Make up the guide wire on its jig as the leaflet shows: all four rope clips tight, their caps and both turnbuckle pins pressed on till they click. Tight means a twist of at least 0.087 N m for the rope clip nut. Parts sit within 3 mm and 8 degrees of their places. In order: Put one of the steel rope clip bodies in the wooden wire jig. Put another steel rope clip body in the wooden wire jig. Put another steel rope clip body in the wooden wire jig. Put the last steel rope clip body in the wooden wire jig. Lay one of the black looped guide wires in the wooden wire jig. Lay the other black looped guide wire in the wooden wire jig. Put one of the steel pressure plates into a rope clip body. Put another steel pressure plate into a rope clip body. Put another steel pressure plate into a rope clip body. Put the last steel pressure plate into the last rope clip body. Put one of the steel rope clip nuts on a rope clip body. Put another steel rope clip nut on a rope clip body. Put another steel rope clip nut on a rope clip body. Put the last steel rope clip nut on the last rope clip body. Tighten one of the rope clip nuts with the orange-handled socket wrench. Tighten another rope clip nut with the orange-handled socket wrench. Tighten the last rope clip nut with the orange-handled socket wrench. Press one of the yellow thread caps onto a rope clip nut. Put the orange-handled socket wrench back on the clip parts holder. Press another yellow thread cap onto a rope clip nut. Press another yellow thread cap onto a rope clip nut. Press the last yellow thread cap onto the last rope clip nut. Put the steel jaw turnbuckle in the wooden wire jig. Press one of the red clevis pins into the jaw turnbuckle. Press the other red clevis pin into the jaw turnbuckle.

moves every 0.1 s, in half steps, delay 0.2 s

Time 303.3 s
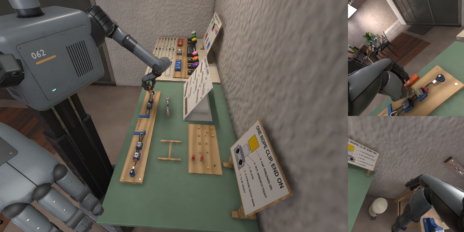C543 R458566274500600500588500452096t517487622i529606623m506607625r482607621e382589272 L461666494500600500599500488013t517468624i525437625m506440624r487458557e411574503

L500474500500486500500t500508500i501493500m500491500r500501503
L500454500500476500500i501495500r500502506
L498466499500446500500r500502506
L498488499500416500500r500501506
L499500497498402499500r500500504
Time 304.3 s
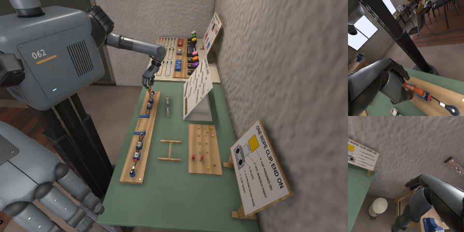C543 R459566274500600500588500452096t517487622i529606623m506607625r482607621e382589272 L461660493501600500549499587029t517476624i526431625m506431624r487460566e395584493

L500500500498400499500e441550419
L498500499500402500500e446556405
L498502499500400500500
L500502500500400500500
L500500500500400500500
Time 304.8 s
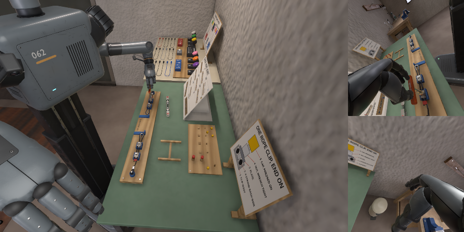C543 R458566274500600500588500452096t517487622i529606623m506607625r482607621e382589272 L461660493501600500458500591029t517476624i526431625m506431624r487460567e380596472

L500500500500400500500e450492418
L499500502502400501500e443460442
L501504503503408499500e448448462
L501524498501438498500e467462485
L502542497501470498500e488482504
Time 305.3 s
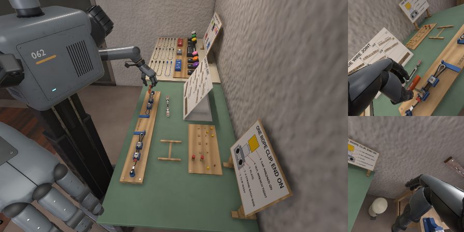C543 R458566273500600500588500452096t517487622i529606623m506607625r482607621e382589272 L461660494500600500402500521029t517476624i526431625m506431624r487460567e367591454

L501534498e499494509
hold
hold
hold
hold
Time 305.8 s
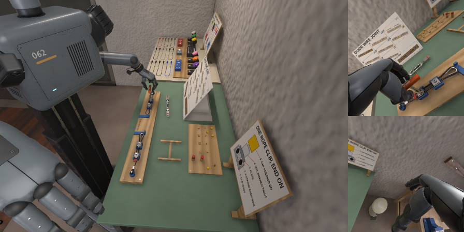C543 R459566274500600500588500452096t517487622i529606623m506607625r482607621e382589272 L462666494500600500400500507029t517476624i526431625m506431624r487460567e365589455

hold
Lt500495500i500505500m500504500
L502502501500502500500
L502500501500506500500t500495500i499506500m500504500
L500500500500510500500t500496500i499506500m500504500
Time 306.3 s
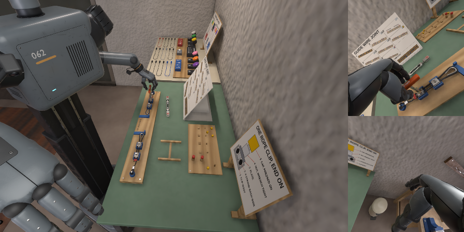C543 R458566274500600500588500452096t517487622i529606623m506607625r482607621e382589272 L462666493500600500400500508022t517473624i525434625m506433624r487460567e365589455

L498500499500518500500t500496500i499506500m500504500e503496517
L500500500498524499500t500496500i499506500m500504500
L502498501498532499500t500501500i500501500m500504501e509494533
L499500502500538500500m500504500
L500504500500540500500i500500499m500505500
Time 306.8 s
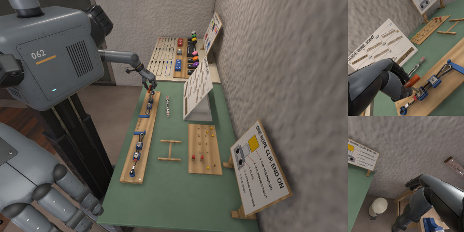C543 R458567273500600500588500452096t517487622i529606623m506607625r482607621e382589272 L461666493501600500404501527013t517469624i525440626m506439624r487460567e367587461

L499506502500542500500m500506500
L500504500500562500500t500499500e533500554
L498502499500584500500m500505500e550530541
L500500500500600500500t500492498i500504499m500502498r500500499e565546537
L500500500499606502500t501484496i499508498m500504497r500500497
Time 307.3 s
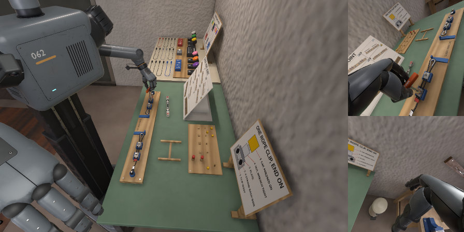C543 R458566273500600500588500452096t517487622i529606623m506607625r482607621e382589272 L461667493501600500425501566013t517471624i525439625m506445625r487460567e372586471

L502500501501610503500t502478493i499511496m500507495
L502500501502612501500r500500497
L499498502502612501500i499511496m500510495r500500497
L499498502502608501500r500500497
L499498502502580501500r500500497
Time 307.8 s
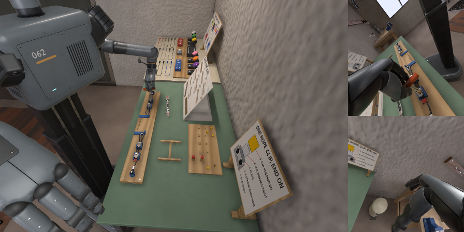C543 R458566274500600500588500452096t517487622i529606623m506607625r482607621e382589272 L461667493502600499526500596009t517468623i525440624m506445624r487460563e393588490

L500498500502552501500
L500498500502540501500r500499497
L499500502502538501500
L499500502500536500500
L500500500500540500500r500499498
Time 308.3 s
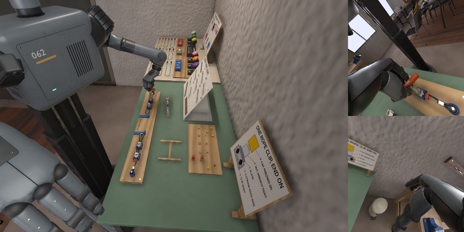C543 R458566274500600500588500452096t517487622i529606623m506607625r482607621e382589272 L461667494501600500570500571009t517468623i525440624m506445624r487459559e401584495

L500498500502566501500
L501498503503596499500
L501500503503608499500e535460526
L502498501502602501500
L500498500500566500500
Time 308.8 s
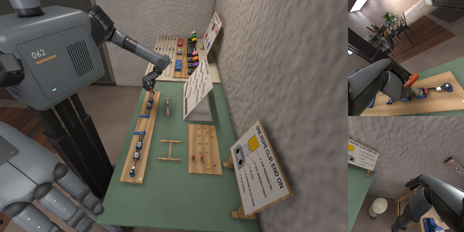C543 R459566274500600500588500452096t517487622i529606623m506607625r482607621e382589272 L461667494501600500600499505009t517468623i525440624m506445624r487458557e409577502

L500500500500524500500
hold
hold
hold
hold
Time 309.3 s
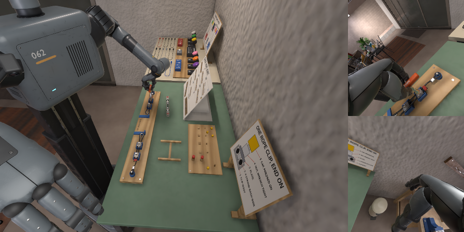C543 R458566274500600500588500452096t517487622i529606623m506607625r482607621e382589272 L461667494501600500597499475009t517468623i525440624m506445624r487458557e412572504

L500500500500486500500t501490497i500505498m500505498
L500500500500474500500t500499500i500501500m500501500
L500500500500478500500t500501500i500499500m500499500
L500500500500486500500t500501500i500498500m500498500
L500498500500490500500t500501500i500497500m500498500
L498492499500490500500t500502500i500497500m500497500
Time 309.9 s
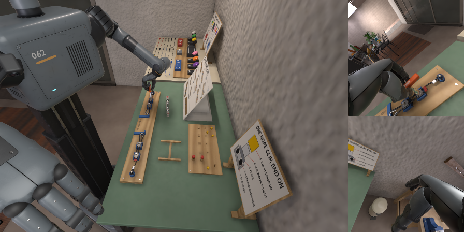C543 R458566274500600500588500452096t517487622i529606623m506607625r482607621e382589272 L461667494501600500599499489013t516471624i525439625m506444625r487458557e411575503

L498470499500486500500t500508500i501492500m500487500r500501504
L500452500500474500500t500507500m500488500r500502506
L498464499500444500500t500503500r500501508
L498488499498414499500
L498500499497400501500r500500504
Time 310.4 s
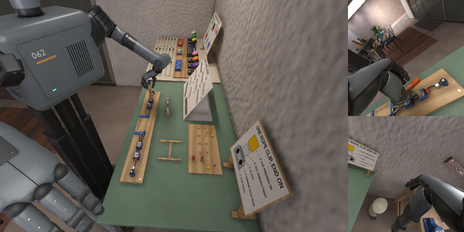C543 R459566274500600500588500452096t517487622i529606623m506607625r482607621e382589272 L461661494501600500600499503028t516476624i525432625m506433625r487459560e408574502

L500502500497398501500
L501502498500398500500
L499500497500396500500
L498500499498396499500
L500500500498398499500e441544431
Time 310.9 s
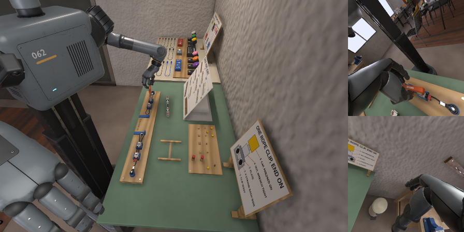C543 R459566274500600500588500452096t517487622i529606623m506607625r482607621e382589272 L461659494501600500552499585030t517476624i526430625m506430625r487460566e395584493

L500500500500398500500e442558410
L499502497500398500500e445552403
L498502499500398500500
L500500500500398500500
L500500500500398500500e450504410
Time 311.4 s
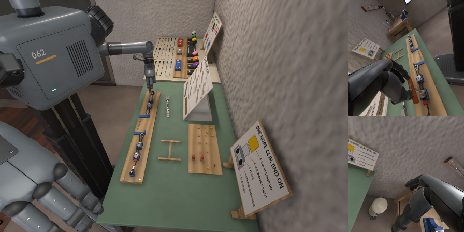C543 R458566274500600500588500452096t517487622i529606623m506607625r482607621e382589272 L461660493501600500459500591030t517476624i526430625m506430625r487460566e379596470

L500502500500396500500e443472430
L501502503500398500500e439446454
L499504502501412498500e455456460
L502522497501448498500e479482474
L503540495501478498500e496496495
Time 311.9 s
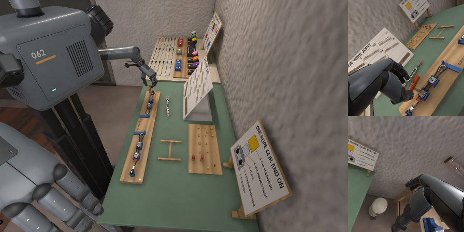C543 R458566273500600500588500452096t517487622i529606623m506607625r482607621e382589272 L461660494500600499402500519030t517476624i526430625m506430625r487460566e365589454

L502534497503492499500e499498504
Le499498502
hold
hold
L498500499500502500500t500496500i500503500m500503500
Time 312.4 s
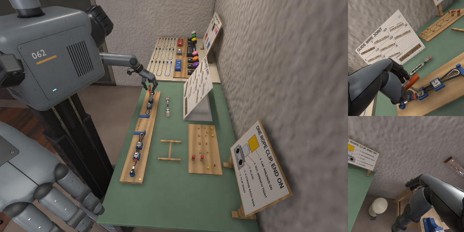C543 R459566274500600500588500452096t517487622i529606623m506607625r482607621e382589272 L462666493501600500400501501030t517476624i526430625m506430625r487460566e365589453

L500500500500504500500t500494500i500505500m500506500
L502500501500506500500
L502500501500510500500t500495500i500505500m500506500e502500508
L500500500500516500500t500495500i500505500m500506500e505500513
L500500500500524500500t500495500i500505500m500506500e506496523
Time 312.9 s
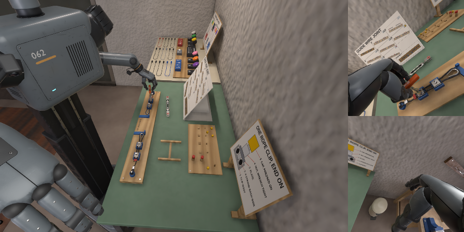C543 R458566274500600500588500452096t517487622i529606623m506607625r482607621e382589272 L462666493501600500400501505019t517471624i525435625m506435625r487460566e365588455

L498500499500532500500t500495500i500505500m500506500e508492534
L500500500500538500500t500500499i500500499m500506500
L500502500500540500500t501494498i500503499m500502499e514490543
L500504500499542502500t501486496i499506498m500504497r500500498
L500504500499556502500t502479493i499510497m500506496r500500497
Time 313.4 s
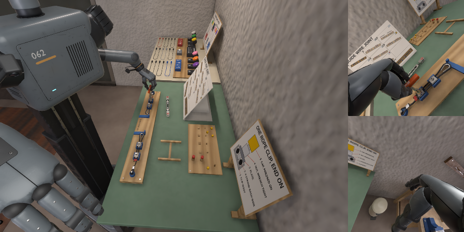C543 R458567273500600500588500452096t517487622i529606623m506607625r482607621e382589272 L462666493501600500404501528012t516468624i525438625m506442626r487460566e367587461

L500502500500574500500t502479493i499511497m500508496e540506559
L500502500500586500500i499511496m500509496r500500497e554544531
L500502500499592502500r500500497e562546533
L500502500499598502500
L500500500500598500500r500500497
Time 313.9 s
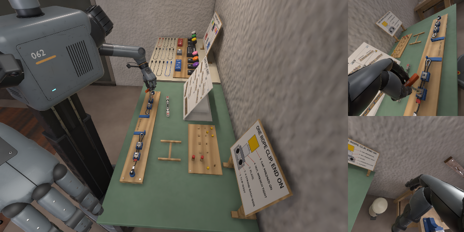C543 R458566274500600500588500452096t517487622i529606623m506607625r482607621e382589272 L461666493501600501437500577009t517466623i525439625m506442625r487460563e375589473

L500500500501574503500
L499500502501548503500
L498500499500536500500r500499498
L498500499500534500500
L500500500502532501500
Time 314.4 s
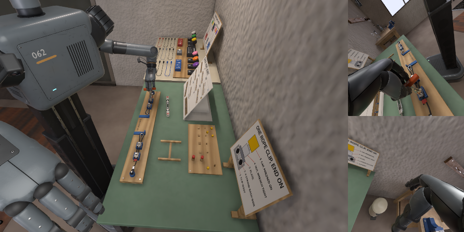C543 R459566274500600500588500452096t517487622i529606623m506607625r482607621e382589272 L461666493501600500508500600009t516466623i525439624m506442625r487460559e390589487

L499500502502532501500r500499499
L500500500500534500500
L500500500500534500500
L500500500500532500500
L500500500500534500500
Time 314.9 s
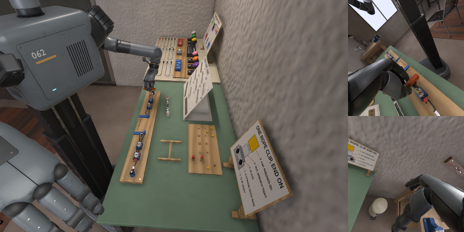C543 R458566274500600500588500452096t517487622i529606623m506607625r482607621e382589272 L461666493501600500538500592009t516466623i525439624m506442625r487458557e396587492

L500500500502534501500
L500500500502538501500
L499500502500562500500
L499500502500586500500
L501500503502598501500
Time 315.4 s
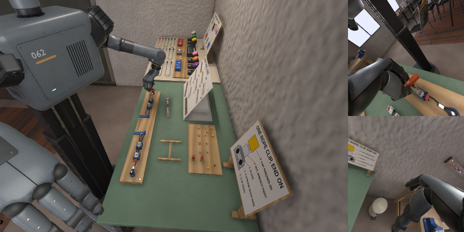C543 R458566274500600500588500452096t517487622i529606623m506607625r482607621e382589272 L461666493501600500568499573009t516466623i525439624m506442625r487458557e402584496

L501500503502602501500
L502500501502602501500
L502500501500594500500
L499500502500558500500
hold
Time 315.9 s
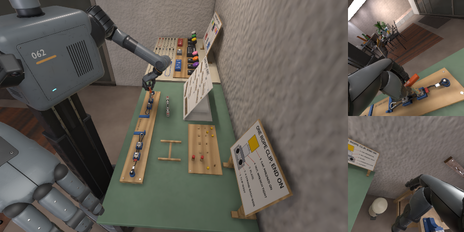C543 R458567273500600500588500452096t517487622i529606623m506607625r482607621e382589272 L461666494500600500599500489009t516466623i525439624m506442625r487458557e412573503

L500500500
hold
Lt502485495i499508498m500507497r500499500
L500500500500486500500t501495499i500503499m500502499r500499500
L500500500500474500500t500501500i500499500m500499500r500501500
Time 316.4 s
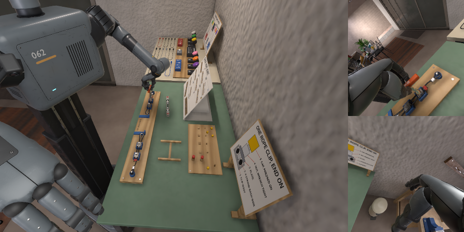C543 R458566274500600500588500452096t517487622i529606623m506607625r482607621e382589272 L461666494500600500596499473009t516466623i525439624m506442625r487458557e413571504

L500500500500478500500t500501500i500499500m500499500r500501500e488518492
L499500502500486500500t500502500i500498500m500498500
L500500500500490500500t500502500i500497500m500498500
L500494500500490500500t500505500i501494500m500493500r500500502
L500474500500486500500t501507500i501493500m500490500r500501505
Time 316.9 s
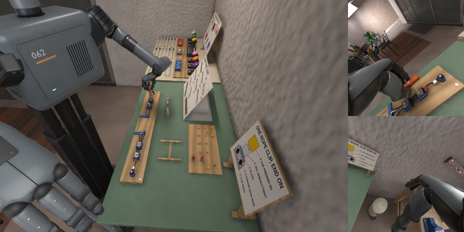C543 R458566274500600500588500452096t517487622i529606623m506607625r482607621e382589272 L461666494501600500599499489015t516469624i525437625m506440625r487458557e411575503

L498456499500476500500i500496500m500492500r500501505
L498468499500444500500i500498500r500501506
L498488499500414500500r500501505
L499500497498400499500
L498502499497398501500r500500502
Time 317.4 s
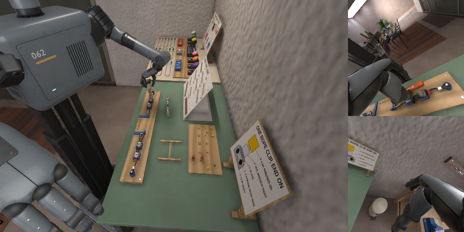C543 R458567273500600500588500452096t517487622i529606623m506607625r482607621e382589272 L461659493501600500595499530029t517476624i526431625m506430625r487460564e405577500

L500502500497398501500
L501500498500396500500
L499500497500398500500
L498500499498400499500e440530442
L500500500498398499500e441552416
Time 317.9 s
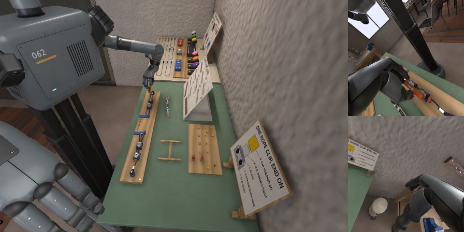C543 R458566274500600500588500452096t517487622i529606623m506607625r482607621e382589272 L461660493501600500529500596029t517476624i526430625m506430625r487460566e392586490

L500500500500398500500e444556401
L501502498500398500500
L501502498500398500500
L500500500500398500500
L499500502500398500500e446482423
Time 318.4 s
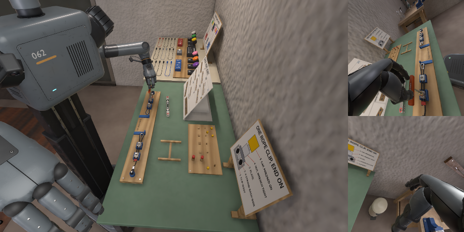C543 R458566274500600500588500452096t517487622i529606623m506607625r482607621e382589272 L461660493501600500446501584029t517476624i526430625m506430625r487460566e380596471

L499500502502398501500e441450448
L499504502502410501500e452452460
L503524499501446498500e475474483
L504542498501478498500e494488506
L503534499501494498500e499494509
